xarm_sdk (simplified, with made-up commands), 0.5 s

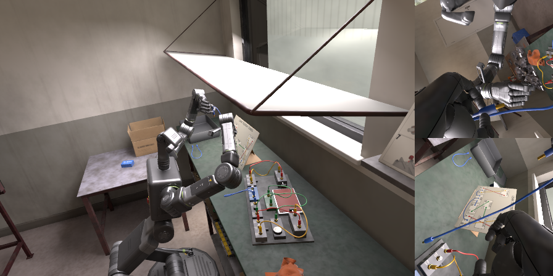R 466 1 356, 35 0 -94, 1 100 0, 19, tips 17 23 106, 17 71 108, 6 44 74, -10 40 66, -21 40 59. L 426 175 501, 64 -72 -27, 74 67 0, 0, tips 18 -35 106, 19 -56 108, 7 -45 63, -10 -43 56, -22 -42 50. Base. Camera 65 -1259 1025, 18 89 -42, 96 -26 -13
right.set_servo_cartesian([466.2, 0.9, 356.3, 179.8, 20.7, 179.3])
right.set_gripper_position(170)
right.move_thumb(16.9, 23.2, 106.3)
right.move_index(16.8, 71.0, 107.8)
right.move_middle(6.2, 43.8, 74.3)
right.move_ring(-9.7, 39.8, 65.6)
right.move_little(-21.3, 39.6, 59.1)
left.set_servo_cartesian([425.9, 175.4, 501.1, -180.0, 74.4, 131.9])
left.set_gripper_position(1)
left.move_thumb(17.8, -35.4, 106.0)
left.move_index(18.9, -56.1, 107.6)
left.move_middle(6.6, -45.0, 62.8)
left.move_ring(-10.2, -42.5, 55.6)
left.move_little(-22.1, -42.1, 50.4)
base.move(0.0, 0.0, 0.0)

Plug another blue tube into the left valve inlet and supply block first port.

right.set_servo_cartesian([406.5, 24.7, 282.4, 180.2, 22.5, 197.2])
right.move_thumb(17.0, 22.6, 106.8)
right.move_middle(6.6, 43.7, 73.9)
right.move_ring(-9.8, 39.9, 65.8)
right.move_little(-21.1, 39.6, 59.1)
left.set_servo_cartesian([425.6, 176.6, 501.0, -179.8, 74.5, 132.1])
left.set_gripper_position(0)
left.move_thumb(20.0, -54.9, 93.4)
left.move_index(22.8, -36.4, 94.3)
left.move_ring(-10.7, -42.1, 56.1)
left.move_little(-21.7, -42.1, 50.4)
base.move(-0.1, 0.0, 0.0)
